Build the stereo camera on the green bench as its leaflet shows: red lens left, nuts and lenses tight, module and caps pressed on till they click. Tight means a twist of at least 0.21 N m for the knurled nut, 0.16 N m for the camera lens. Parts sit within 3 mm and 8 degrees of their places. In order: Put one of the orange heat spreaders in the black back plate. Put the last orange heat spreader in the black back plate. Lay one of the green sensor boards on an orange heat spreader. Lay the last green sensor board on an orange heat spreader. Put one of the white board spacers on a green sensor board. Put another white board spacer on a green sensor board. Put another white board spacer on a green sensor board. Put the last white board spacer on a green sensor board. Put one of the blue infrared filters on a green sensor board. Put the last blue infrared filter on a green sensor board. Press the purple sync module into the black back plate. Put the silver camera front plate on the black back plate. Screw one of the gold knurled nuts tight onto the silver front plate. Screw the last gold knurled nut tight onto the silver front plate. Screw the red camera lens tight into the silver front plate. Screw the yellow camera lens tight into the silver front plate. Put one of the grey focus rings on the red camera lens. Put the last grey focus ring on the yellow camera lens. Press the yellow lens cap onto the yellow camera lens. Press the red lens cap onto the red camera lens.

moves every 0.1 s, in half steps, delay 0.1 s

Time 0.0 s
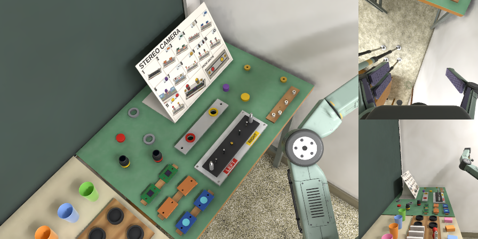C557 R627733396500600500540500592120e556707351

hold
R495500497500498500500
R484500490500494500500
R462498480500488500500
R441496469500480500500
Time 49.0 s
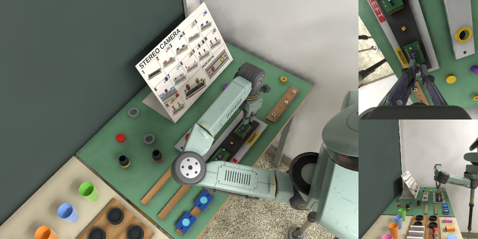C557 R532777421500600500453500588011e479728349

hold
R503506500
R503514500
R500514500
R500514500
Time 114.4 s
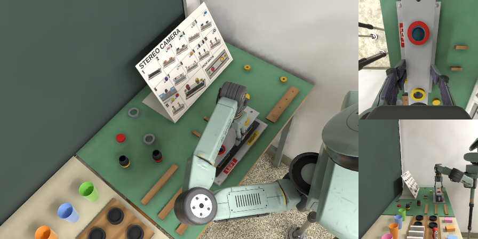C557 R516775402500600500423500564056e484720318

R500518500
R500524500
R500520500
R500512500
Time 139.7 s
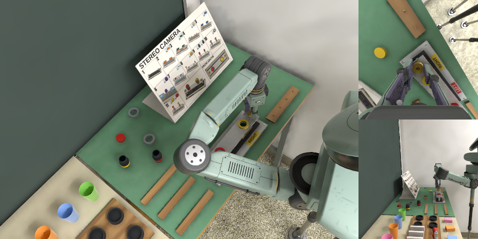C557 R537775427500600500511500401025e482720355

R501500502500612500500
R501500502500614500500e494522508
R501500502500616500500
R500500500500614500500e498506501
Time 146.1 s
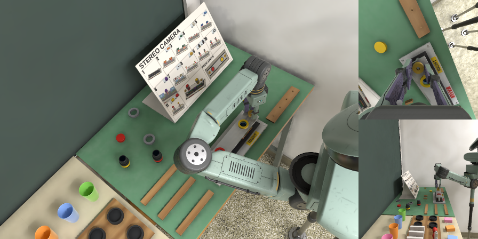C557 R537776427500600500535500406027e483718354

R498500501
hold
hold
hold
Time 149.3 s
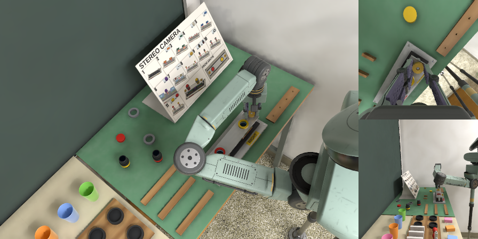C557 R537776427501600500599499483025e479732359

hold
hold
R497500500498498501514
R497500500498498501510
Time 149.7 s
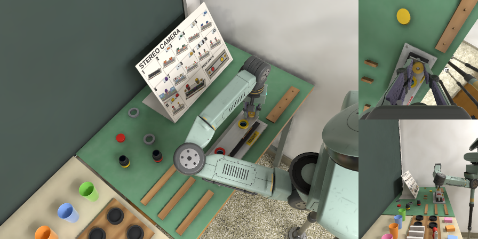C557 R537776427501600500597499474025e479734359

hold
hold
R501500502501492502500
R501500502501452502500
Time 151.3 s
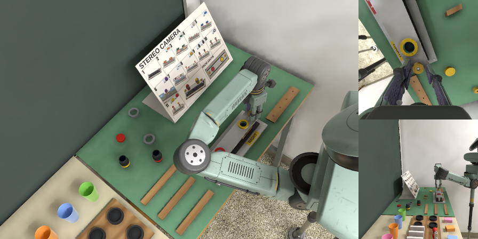C557 R536776427500600500448500585035e482720355

R502500499500386500500e499500498
R502500499500388500500e498504501
R500500500500390500500e500500500
R500500503500388500500e498502501
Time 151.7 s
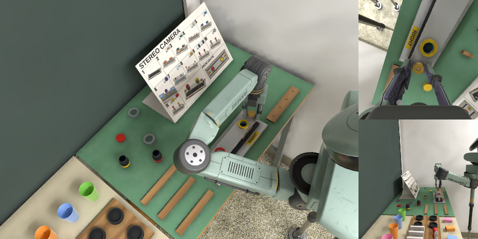C557 R537776426500600500401500517035e482721355

R500500500500386500500e502494499
R500500500500386500500e500496497
R500500500500388500500e499502498
R500500500500386500500e500500500
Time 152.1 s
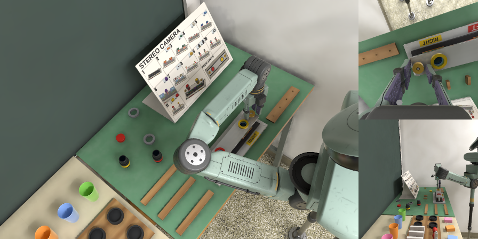C557 R537776427500600500423500436035e482720355

R500500500500388500500e498504501
R500500500500388500500e503494497
R500500500500392500500e500500500
R500500500500414500500e498504501
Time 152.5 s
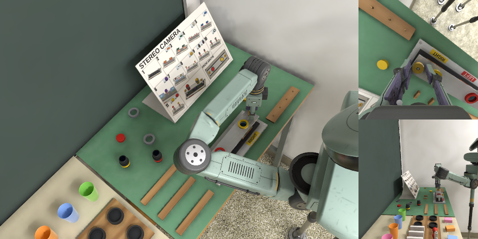C557 R536776427500600500497500400035e482720354

R501500502500440500481
R500500500500470500500
R500500500500490500500
hold
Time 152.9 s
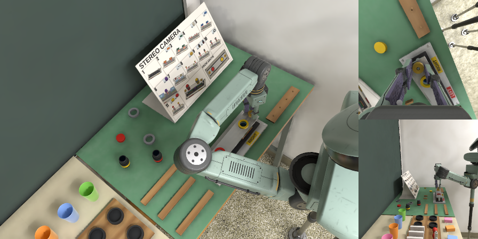C557 R537776427500600500535500406027e483719354

hold
hold
hold
hold
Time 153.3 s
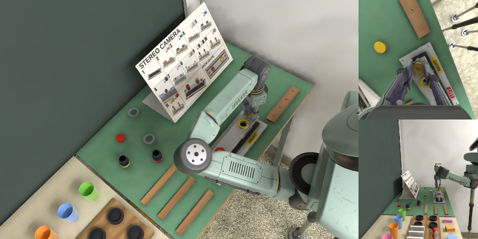C557 R537776427500600500535500406025e483719354

R500500500500508500500
R500500500500550500500
R500500500500594500500e486544515
R500500500500612500500
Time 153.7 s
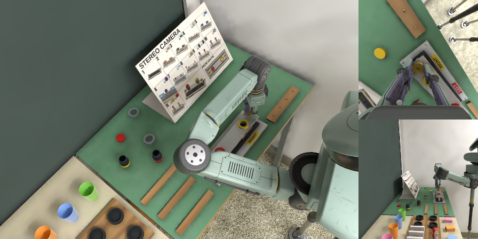C557 R537776427500600500509500400025e482720355

R500500500500614500500
R500500500500616500500e495524510
R500500500500616500500
R500500500500616500500e498506501
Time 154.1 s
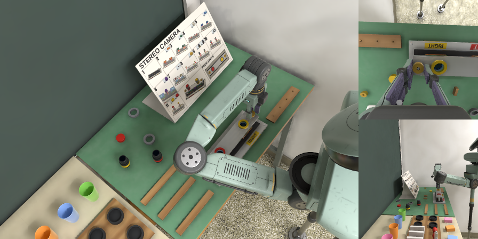C557 R537776427500600500430500429025e480729358

R500500500500618500500e500500500
R500500500500616500500e500496497
R499500498500614500500e500502500
R499500498500616500500e502492496
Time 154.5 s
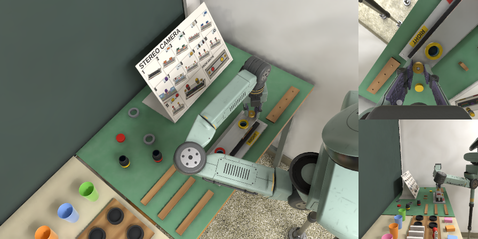C557 R537776427500600500400500509025e480730358

R499500498500618500500
R499500498500616500500e500502500
R499500498500616500500e500502500
R499500498500616500500e502496499
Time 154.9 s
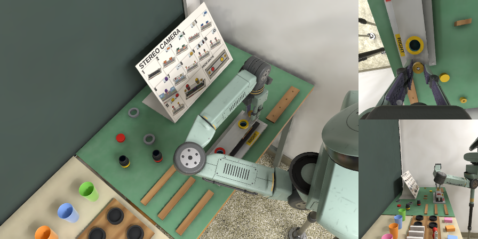C557 R537776427500600500445500583025e480731358

R499500498500616500500e502494499
R499500498500618500500e503490497
R500500500500614500500e500502500
R500500500500616500500e500500500
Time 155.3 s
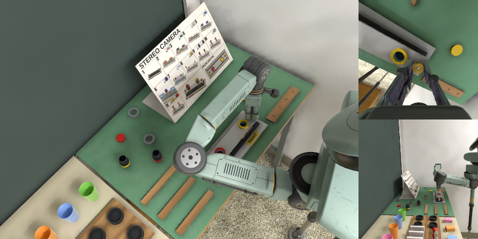C557 R537776427500600500528500596025e480730358

R499500498500618500500e500504503
R499500498500616500500e500500500
R500500500500614500500
R500500500500592500500e500498500
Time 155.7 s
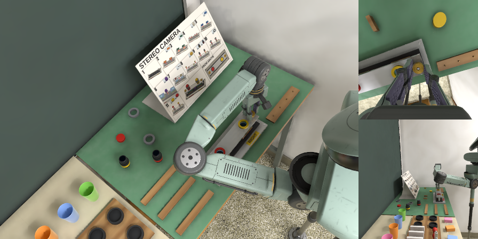C557 R537776427500600500592499540026e480730358

R499500498500562500500e503484495
R497500500501536502500
hold
hold
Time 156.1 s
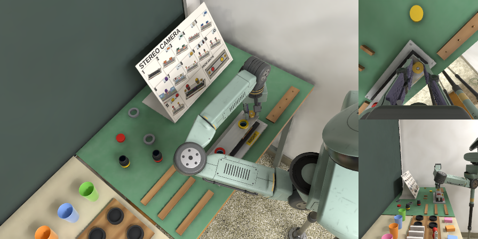C557 R537776427501600500600499501025e480730358

R498500501498522501500
R498500501498540501500
R498500501501536502500
R498500501503524500500
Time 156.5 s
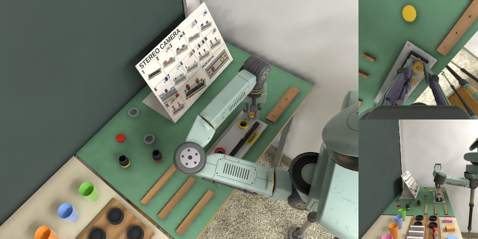C557 R537776426500600500598500481025e479732359

R500500503500514500500
R500500503500508500500
hold
hold
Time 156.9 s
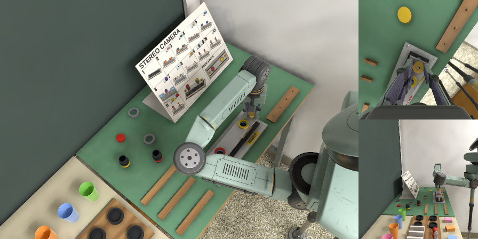C557 R536776426500600499597500476025e479733359

R500500503501502502515
R500500503501502502512
hold
hold
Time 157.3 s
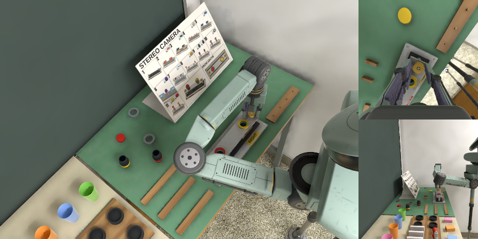C557 R536776427500600500597500475037e479733359

hold
hold
R500488500
R500476503500496500500
R501466510500476500500
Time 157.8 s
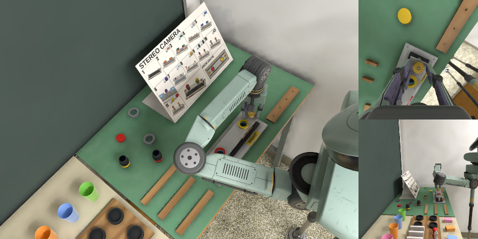C557 R536775427500600500597500475037e479732359

R501464520500452500511
R503474540500434500500
R504484554500424500500
R504492563502420499500
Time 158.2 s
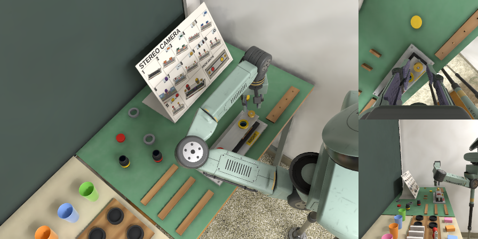C557 R537768432500600500600500507043e482725362

R504500563502418499500
R504504563500418500500
R505506564500418500500e522498550
R505508564501418502500e522504550
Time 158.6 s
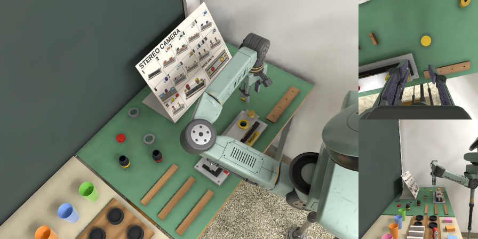C557 R538768445500600499577500563048e488717371

R504510563503420500500e522498544
R504508563503418500500e520512548
R504510563501418502500e523512549
R505514561500420500500
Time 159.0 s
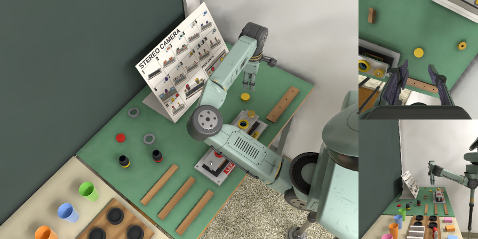C557 R539769460500600500525500597048e493719383

R505510561501420502500
R504508563501420502500
R504510563503418500500
R504512563503418500500
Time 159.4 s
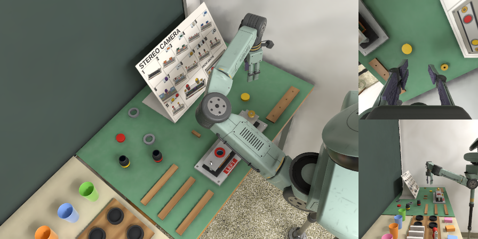C557 R539772474500600499464501593048e501718393

R505512561501420502500
R505514561501420502500
R504518560503420500500
R503524558503418500500
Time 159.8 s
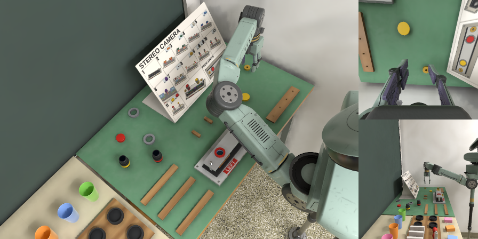C557 R540774487500600499416501554048e510719403

R503530553501420502500
R504534539501432502500
R502534524501446502500
R499528511501466502500
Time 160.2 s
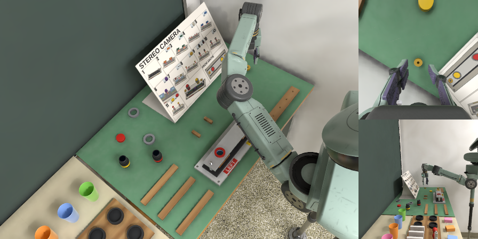C557 R541780498500600499400500499048e518723411

R498520504502486499500
R500510500502496499500
R500504500
hold
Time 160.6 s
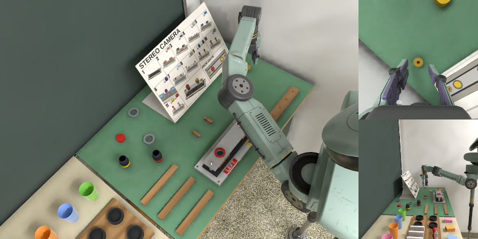C557 R541785500500600500402500483049e519725412

hold
hold
R500510497
R500520497
R499530498
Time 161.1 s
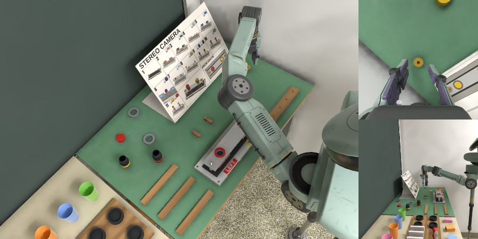C557 R541787500500600500401500483048e518726412

R499532498
R500526497
R502514499
hold
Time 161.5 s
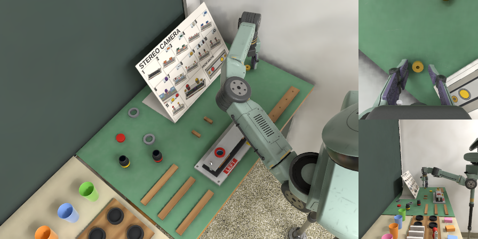C557 R541792499500600500401500483048e517728412

hold
R500500500500500500469
hold
hold
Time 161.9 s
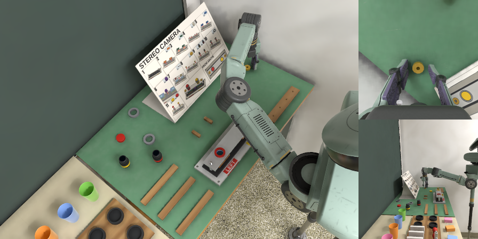C557 R541793499500600500401500483047e517728412

hold
hold
hold
hold
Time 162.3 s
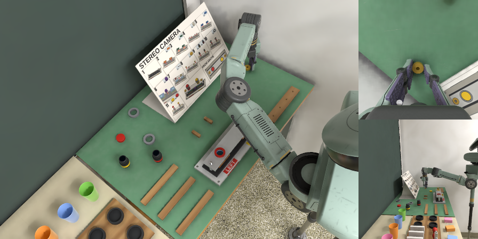C557 R541793499500600500401500483026e517728412

hold
hold
hold
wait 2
R500488500
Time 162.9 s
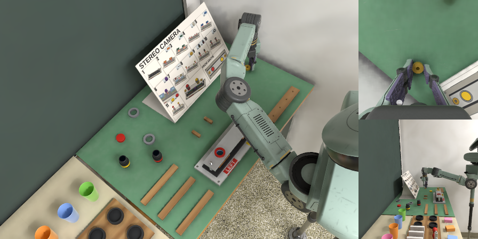C557 R541793499500600500401500483026e517728412

R499474498500498500500
R494460487500486500500
R488454471500472500500
R479452444500460500500e460462453
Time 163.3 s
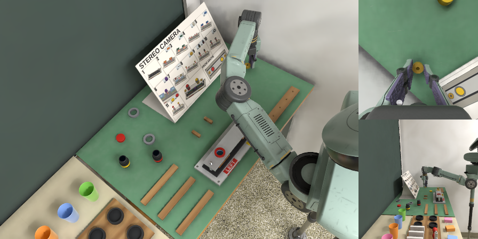C557 R541788498500600500402500478026e516725411

R472456424497452500500e437482436
R466462411499448498500e426496429
R463472408499448498500e429500424
R462476403497448500500e438494419
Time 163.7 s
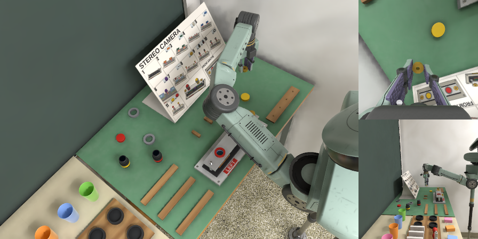C557 R535778483500600501415500447026e504720398

R462476401497446500500e441504419
R465476404499448498500e451500418
R462478403497446497500e459492412
R464478402496446498500e461502412
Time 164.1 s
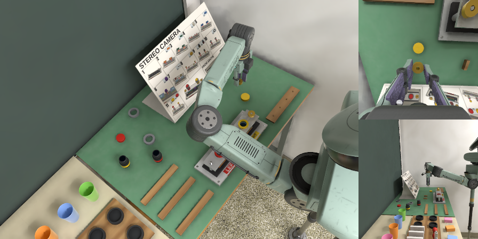C557 R527773462499600501442501418026e491719379

R464478402497446500500e467502410
R462478403497446500500e478490403
R463476405499448498500
R465476406499448498500
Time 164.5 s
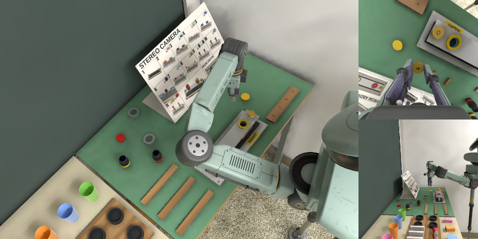C557 R519768440499600501480501402026e484718358

R463476405497448500500e499484398
R462478403497446500500e495512402
R462478403499446498500e499518401
R462478403499448498500e514502396
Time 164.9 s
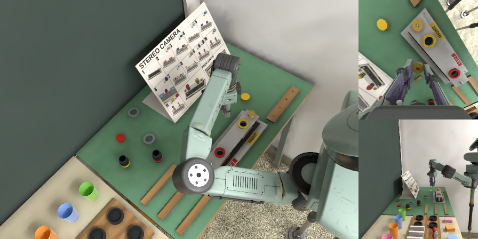C557 R511763420499600501520501402026e483716335

R465476404499448498500e527492396
R465478404499446498500e536492395
R463482405499448498500e542496401
R464488409497452500500e547494407
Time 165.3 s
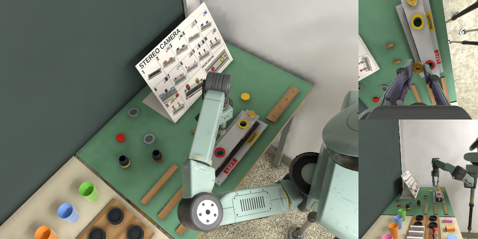C557 R503758398500600501557501418026e488716311

R467498418499454498500e553490415
R475512437499462498500
R485524458499472498500
R490524479498484501500
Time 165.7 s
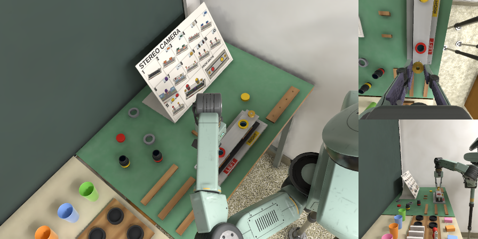C557 R497758381500600501581500442026e499715292

R496518493500492500500
R499510498
R500506500
hold
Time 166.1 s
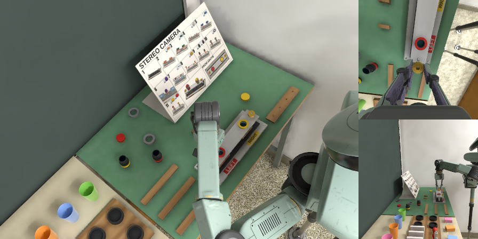C557 R495762378500600500586500449026e500716289

hold
R500500500
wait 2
R500512500
R499526498
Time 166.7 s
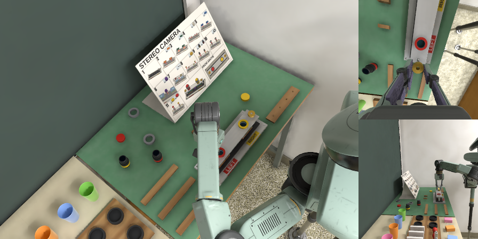C557 R495762378500600500586500449026e500716289

R500536497
R500540497
R499534498
R498524501
